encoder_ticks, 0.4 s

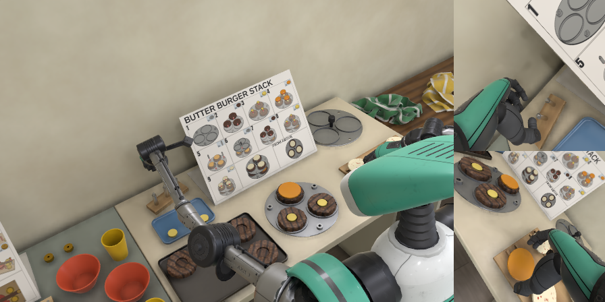R joints 99 96 -93 131 84 -51 6, 426 -291 48, 0 -1 -100, 87 50 0, 80, tips 15 -1 124, 24 94 125, 6 94 125, -9 40 67, -21 39 60. L joints 87 21 -30 36 43 -72 -11, 753 299 106, -1 0 -100, -98 18 1, 22, tips 17 -21 106, 16 -73 108, 6 -43 74, -10 -40 66, -21 -39 60. Torso joints 206. Base. Camera -290 501 1038, 71 -29 -64, -46 -88 -11
3175,3146,994,3535,3005,1470,2115,80,15,-1,124,24,94,125,6,94,125,-9,40,67,-21,39,60,3036,2287,1706,2462,2536,1229,1922,22,17,-21,106,16,-73,108,6,-43,74,-10,-40,66,-21,-39,60,206,0,0,2048

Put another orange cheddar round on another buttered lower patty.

3155,3141,980,3532,2980,1498,2121,68,15,5,124,24,88,125,6,89,125,-10,40,67,-21,39,60,3036,2287,1706,2463,2536,1229,1922,22,17,-21,106,16,-73,108,7,-43,74,-10,-41,66,-21,-39,60,206,0,0,2048
